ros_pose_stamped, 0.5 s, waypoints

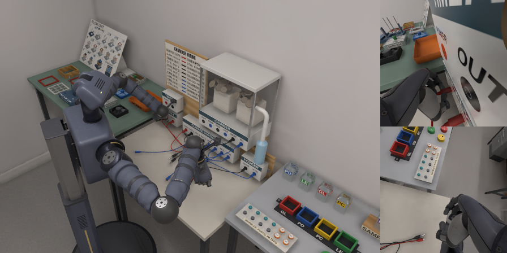R 409 -340 1060, 18 49 -85, 0 -87 -50, 9, tips 18 30 106, 18 64 108, 7 43 74, -10 40 66, -22 39 60. L 568 413 833, 42 12 -90, 27 -96 0, 1, tips 18 -35 106, 18 -57 107, 7 -45 62, -10 -44 55, -22 -42 50. Base. Camera -143 -1208 2133, 39 69 -61, 88 -48 1
right_pose: {position: {x: 0.4094, y: -0.3397, z: 1.0599}, orientation: {x: -0.962, y: 0.021, z: -0.086, w: 0.257}}
right_gripper: {position: 0.0089}
right_thumb: {thumb_x: 0.0176, thumb_y: 0.0298, thumb_z: 0.1062}
right_index: {index_x: 0.0175, index_y: 0.0642, index_z: 0.1081}
right_middle: {middle_x: 0.0067, middle_y: 0.0432, middle_z: 0.0736}
right_ring: {ring_x: -0.0102, ring_y: 0.0400, ring_z: 0.0660}
right_little: {little_x: -0.0216, little_y: 0.0386, little_z: 0.0596}
left_pose: {position: {x: 0.5680, y: 0.4131, z: 0.8334}, orientation: {x: -0.965, y: -0.135, z: -0.222, w: 0.031}}
left_gripper: {position: 0.0007}
left_thumb: {thumb_x: 0.0178, thumb_y: -0.0353, thumb_z: 0.1058}
left_index: {index_x: 0.0185, index_y: -0.0569, index_z: 0.1074}
left_middle: {middle_x: 0.0068, middle_y: -0.0450, middle_z: 0.0623}
left_ring: {ring_x: -0.0102, ring_y: -0.0437, ring_z: 0.0552}
left_little: {little_x: -0.0221, little_y: -0.0422, little_z: 0.0502}
base: {forward: 0.0000, left: 0.0000, turn_left: 0.000}

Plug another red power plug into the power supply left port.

right_pose: {position: {x: 0.4108, y: -0.3394, z: 1.0593}, orientation: {x: -0.962, y: 0.022, z: -0.085, w: 0.257}}
right_gripper: {position: 0.0093}
right_thumb: {thumb_x: 0.0174, thumb_y: 0.0303, thumb_z: 0.1063}
right_index: {index_x: 0.0172, index_y: 0.0641, index_z: 0.1081}
right_middle: {middle_x: 0.0066, middle_y: 0.0433, middle_z: 0.0738}
right_ring: {ring_x: -0.0103, ring_y: 0.0399, ring_z: 0.0660}
right_little: {little_x: -0.0211, little_y: 0.0391, little_z: 0.0592}
left_pose: {position: {x: 0.5682, y: 0.4135, z: 0.8345}, orientation: {x: -0.965, y: -0.135, z: -0.223, w: 0.031}}
left_gripper: {position: 0.0000}
left_thumb: {thumb_x: 0.0182, thumb_y: -0.0425, thumb_z: 0.1015}
left_index: {index_x: 0.0195, index_y: -0.0492, index_z: 0.1035}
left_middle: {middle_x: 0.0068, middle_y: -0.0450, middle_z: 0.0624}
left_ring: {ring_x: -0.0108, ring_y: -0.0443, ring_z: 0.0543}
left_little: {little_x: -0.0212, little_y: -0.0425, little_z: 0.0500}
base: {forward: 0.0001, left: 0.0000, turn_left: 0.000}
